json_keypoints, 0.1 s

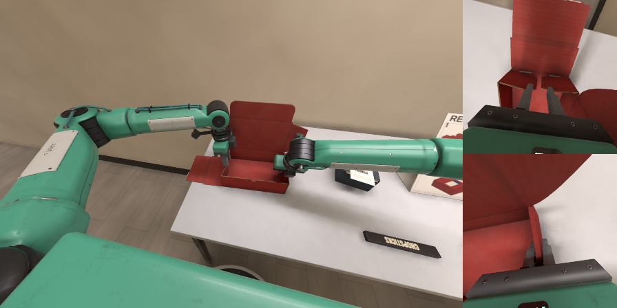R 567 -111 30, 41 4 -91, 6 -100 -2, 11. L 539 122 75, 1 -11 -99, 100 3 0, 30. Base. Camera 130 16 542, 68 15 -72, 21 -98 0
{"right": {"points": [518.6, -115.7, 140.0, 566.3, -95.5, 30.6, 568.2, -126.8, 30.1]}, "left": {"points": [537.9, 136.0, 194.5, 563.7, 123.3, 75.4, 513.8, 121.6, 75.2]}, "base": [0.0, 0.0, 0.000]}

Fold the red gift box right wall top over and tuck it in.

{"right": {"points": [519.1, -114.1, 137.3, 568.3, -94.8, 28.1, 570.5, -131.0, 28.7]}, "left": {"points": [540.1, 137.1, 179.9, 566.0, 125.7, 60.3, 513.3, 123.9, 60.7]}, "base": [0.1, -0.1, 0.000]}
